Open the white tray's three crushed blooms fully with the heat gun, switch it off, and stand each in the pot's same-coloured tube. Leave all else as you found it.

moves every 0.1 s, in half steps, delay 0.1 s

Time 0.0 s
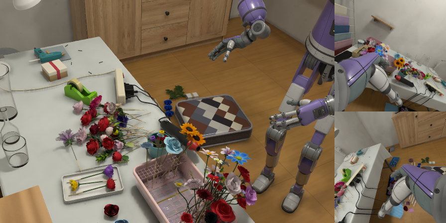C539 R571717617440560447458533585096t515488623i521606624m504606625r487607622e597644680 L608691491436551558565495576096t515512623i521394624m504394625r487393622e715684522

hold
R502504501 L500506500
R501514503501500498500e491506495 L502518501501500498500e503516499
R503528503e483514488 L501532503503500499500e503532497
R503538503503500499500e478524484 L501546503e504548495
R500542500e482532485 L500542500500500500500e503550492
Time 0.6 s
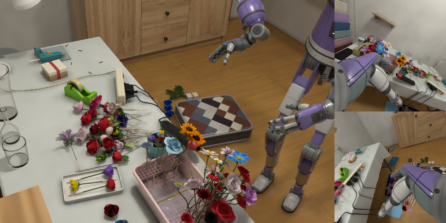C539 R572722617440561448459533585096t515488623i521606624m504606625r487607622e596646679 L608697491437551559565493576096t515512623i521394624m504394625r487393622e715687522

R500552500e487542489 L500552500e502554494
R500550500e489540490 L500548500e502554494
R498542499e486536491 L500542500e502552494
R498538499e486532491 L501536498e500548494
R498538499e488534492 L500536500e500546494
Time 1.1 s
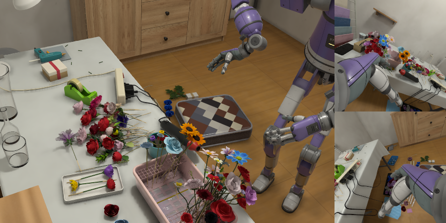C539 R572734618440561448459532585096t515488623i521606624m504606625r487607622e592656676 L608710491437551558565493576096t515512623i521394624m504394625r487393622e716701521

R501538498e490534492 L500536500e502546494
R501538498e492536493 L498538499e501544496
R500538500e491534495 L498536499e499542496
R498540499e493536495 L500538500e501542496
R498536499e493534495 L500536500499500502500e501542496
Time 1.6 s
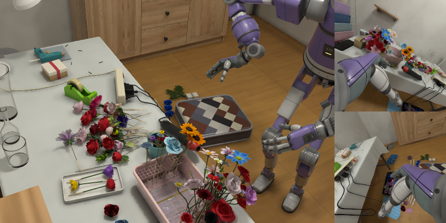C539 R572745617440561448459532585096t515488623i521606624m504606625r487607622e590666674 L608719491437551558565493576096t515512623i521394624m504394625r487393622e716713519

R500538500e493536495 L500536500e501542496
R500542500497500501500e495540496 L501540498e501542496
R499540497e495540496 L499540497e499540496
R501540498e495538496 L498538499e499540497
R500540500e497538497 L500540500e501540498
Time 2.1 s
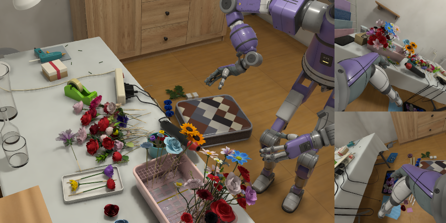C539 R571756617440560447458533585096t515488623i521606624m504606625r487607622e588676673 L608730491437551558565494576096t515512623i521394624m504394625r487393622e716725519

R498540499e495538496 L500538500e503540497
R498538499e494536494 L500536500e502538494
R498532499e492532493 L500532500e502538494
R500524500e490524492 L500524500497500501500e500532494
R501512498e493512495 Le502516494
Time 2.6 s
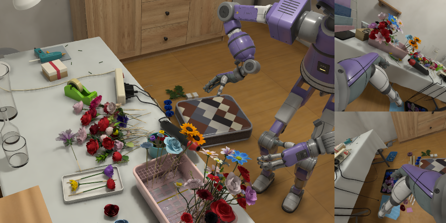C539 R571765617440560447458533585096t515488623i521606624m504606625r487607622e587686671 L608740491437551558565494576096t515512623i521394624m504394625r487393622e717735517

Re498504499 L498502499500500500500
hold
hold
L499500502
L493490508500504500500
L484474515499510502500
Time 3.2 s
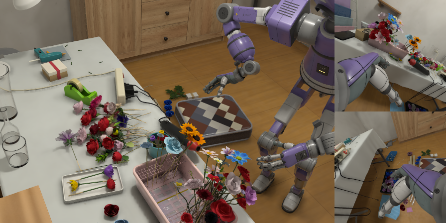C539 R571766617440560447458533585096t515488623i521606624m504606625r487607622e586687671 L608740491436551558565495576096t515512623i521394624m504394625r487393622e717737517

L469452527499518502500
L457434536497524501500
L451424542497526501500
L450420544497528501500
L448418550496528501500
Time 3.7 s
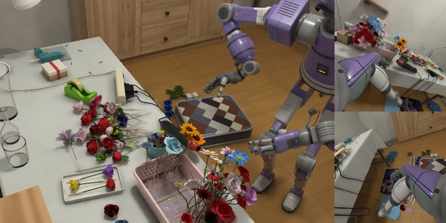C539 R571766617440560447458533585096t515488623i521606624m504606625r487607622e586687671 L599726499446551567577497564096t515512623i521394624m504394625r487393622e707733510

L450422552491526501500
L449424558485524499500
L449424565480522497500e426440469
L451428567477520494500e434426464
L452428568476520496500e436408458
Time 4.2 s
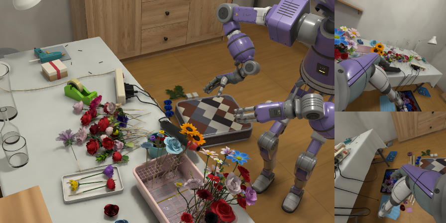C539 R571766617440560447458533585096t515488623i521606624m504606625r487607622e586687671 L586705514464559572590501544096t515512623i521394624m504394625r487393622e687720502

L454426571476522496500e437396463
L454430569476520496500e429400483
L458430570474518495500
L465430575473516497500
L483436577470510500500
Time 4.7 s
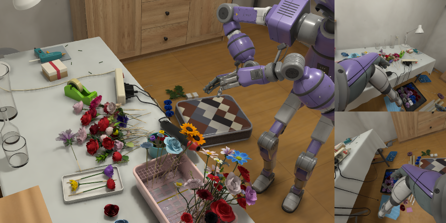C539 R571766617440560447458533585096t515488623i521606624m504606625r487607622e586687671 L574687532480577561597504525096t515512623i521394624m504394625r487393622e668695496

L504440578467504503500
L529452561466502507500
L550466539466502507500
R500500500 L567482515468502508500
L573494498470504506500
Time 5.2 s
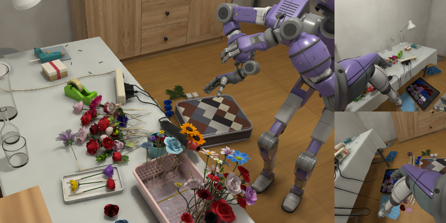C539 R571766617440560447458533585096t515488623i521606624m504606625r487607622e586687671 L578673549481591536597513518096t515512623i521394624m504394625r487393622e659679499

L560500492477504505500e532486469
L541502493484502503500e525478477
L518502496e515484486
L505500498
hold
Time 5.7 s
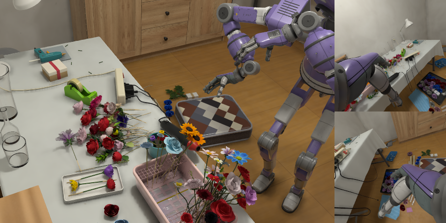C539 R571766617440560447458533585096t515488623i521606624m504606625r487607622e586687671 L591673547477595519597521513096t515512623i521394624m504394625r487393622e665675492

hold
hold
R497500501497504501500
R492504504494512500500
R488506504488522498500
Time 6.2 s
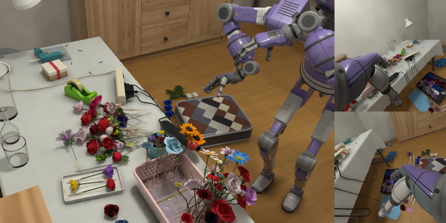C539 R571766617439559448460534585096t515488623i521606624m504606625r487607622e586687671 L591673547477595520597520513096t515512623i521394624m504394625r487393622e665674492

R483508507484532497500
R480510510480540495500e513516507
R476512513476548496500e520522509
R477514517472558494500e519524507
R478514520468568495500e519524507
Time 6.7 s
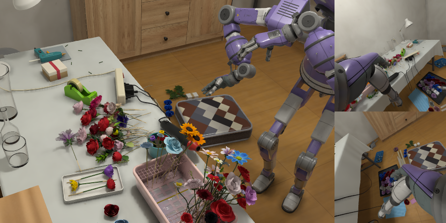C539 R565769620424553463493551586096t515488623i521606624m504606625r487607622e589691672 L591673547477595520597520513096t515512623i521394624m504394625r487393622e665675492

R481512523466576494500e523526508
R484512526464584494500e528528510
R490512528460592492500
R497510527458600493500
R505508523457604491500e536526513
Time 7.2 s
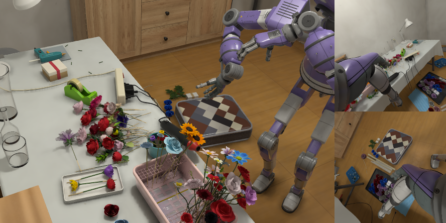C539 R560772629416553509551573545096t515488623i521606624m504606625r487607622e596698674 L591673547477595520597520513096t515512623i521394624m504394625r487393622e665675492

R512502521455610488500e538522513
R516494514454616486500e542522513
R517486506455618484500e545522512
R516476502455614482500e545518512
R514464496455612478500e548518513
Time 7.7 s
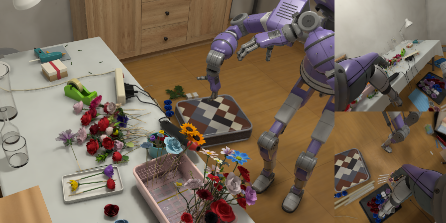C539 R566772634461576552557564449096t515488623i521606624m504606625r487607622e607705678 L591673547477595520597520513096t515512623i521394624m504394625r487393622e665674492

R508450494454610475500e548514513
R502438494454606473500e549512511
R494428498453600472500e550512509
R490418503453592471500e550510509
R488414510454582473500e546506508
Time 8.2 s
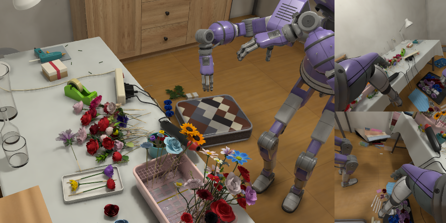C539 R569756632524595519488522403096t515488623i521606624m504606625r487607622e620709681 L591673547477595520597520513096t515512623i521394624m504394625r487393622e665675492

R487410519454572475500e544504507
R487410525456564476500e540502506
R489412530459554479500e537504503
R493418531462544482500e533502501
R497430531467536486500e529500502
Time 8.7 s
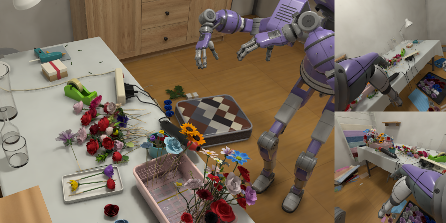C539 R566732636539583460435494424096t515488623i521606624m504606625r487607622e632710683 L591673547477595520597520513096t515512623i521394624m504394625r487393622e665675492

R499444527474528489500
R500454523480520491500
R500470517485512495500
R499484508492506497500
hold
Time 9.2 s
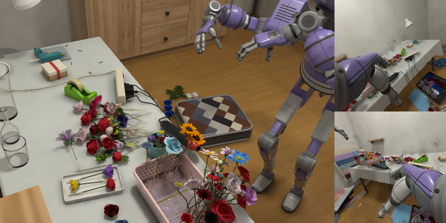C539 R566719641534570437420486441096t515488623i521606624m504606625r487607622e638710683 L591673547477595520597520513096t515512623i521394624m504394625r487393622e665675492

hold
hold
B501500500
B506500499
B515501499
B524502498
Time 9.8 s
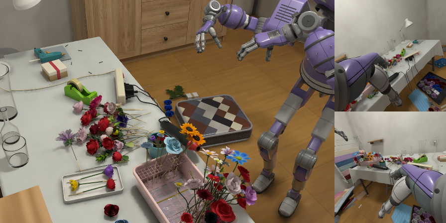C539 R566718641534570437420486441096t515488623i521606624m504606625r487607622e637710682 L590672547477595520597521513096t515512623i521394624m504394625r487393622e665675492

B533503497
B541503496
B548503496
B555504496
B559504495
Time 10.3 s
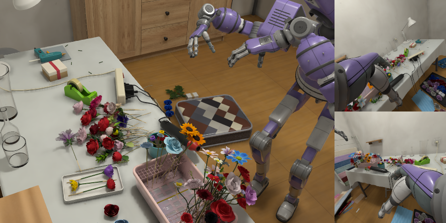C539 R555718627534570437420486442096t515488623i521606624m504606625r487607622e627710668 L579672533477595520597521512096t515512623i521394624m504394625r487393622e652674477

R501500498 B563504494
B566505494
B569505494
B571505494
B572505494
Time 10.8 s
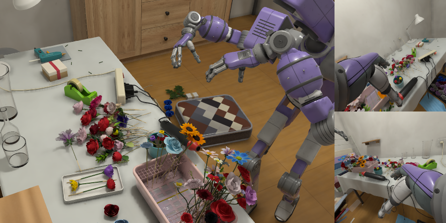C539 R535718602532570436418486444096t515488623i521606624m504606625r487607622e608710642 L557673508478595520597521510096t515512623i521394624m504394625r487393622e629674450

B570505494
B567504494
B564504494
B559504495
B554504495
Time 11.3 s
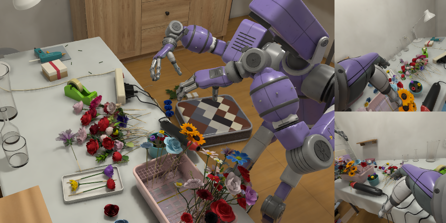C539 R513719576531570436417487446096t515488623i521606624m504606625r487607622e587710614 L532673481479595521598520508096t515512623i521394624m504394625r487393622e604674422

B547504496
B541503496
B533502497
B525502498
B516501499
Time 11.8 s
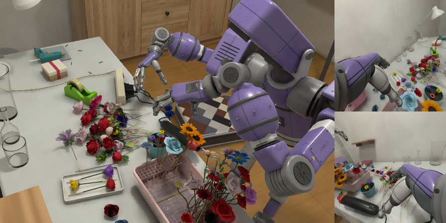C539 R498719559530570435416487447096t515488623i521606624m504606625r487607622e572710596 L516673463479595521598520506096t515512623i521394624m504394625r487393622e586674403

B507500499
hold
hold
hold
hold
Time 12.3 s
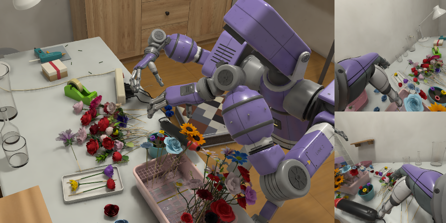C539 R495719556530570435416487447096t515488623i521606624m504606625r487607622e570710593 L513673461479595521598520506096t515512623i521394624m504394625r487393622e583675400

hold
hold
hold
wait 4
R506508489505500504500t500501500i500499500m500499500r500499500
R511518474511502506500t500506501i500494501m500493500r500493500
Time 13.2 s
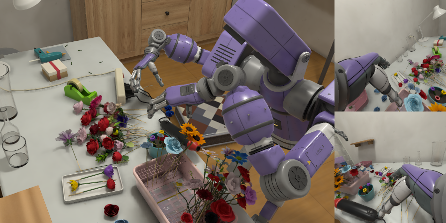C539 R495719556530570435416487447096t515488623i521606624m504606625r487607622e570710592 L513673461479595521598520506096t515512623i521394624m504394625r487393622e583675400

R523532453517502510500t500511501i500489501m500488500r500488500
R530542439524504515500t500515501i500486501m500488500r500488500
R534550429527504518500t500513500i500488500m500488500r500488500
R535552425529504519500t500506501i500497500m500498500r500494500
R531548437524504517500t501526498i500486500m500491499r500493500
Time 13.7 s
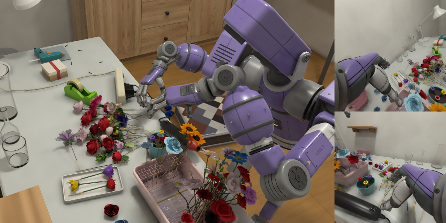C539 R502730542518585450416487447071t515505624i521589625m504591625r488591622e581714588 L513673461479595521598520506096t515512623i521394624m504394625r487393622e583674400

R526540450519502513500t500503500i500497500m500496500r500497500
R515528469510502508500i500497500m500495500r500497500
R507518486505500504500t499491500m500498501r500498500
R502508494t500495500m500499500r500499500
R501502498500500500500
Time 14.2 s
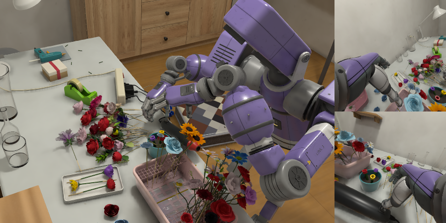C539 R506738533510592461417486447061t515509624i521585626m504586625r488586622e590717583 L513673461479595521598520506096t515512623i521394624m504394625r487393622e583674400

Rt500499500
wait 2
R500506500
R503514499
R503522497
R504526495
